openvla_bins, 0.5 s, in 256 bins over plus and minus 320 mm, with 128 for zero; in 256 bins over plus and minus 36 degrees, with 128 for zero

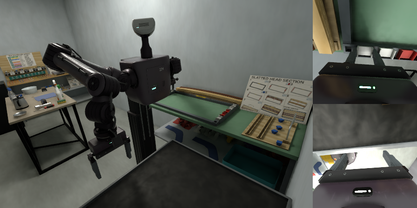R -147 211 543, 9 91 40, -72 34 -60, 110. L 176 -160 1804, 8 91 41, -73 33 -60, 46. Base. Camera 1441, -9 -91 -40

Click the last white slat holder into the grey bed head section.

128 128 128 128 128 128 255 128 128 128 128 128 128 132 128 128 128
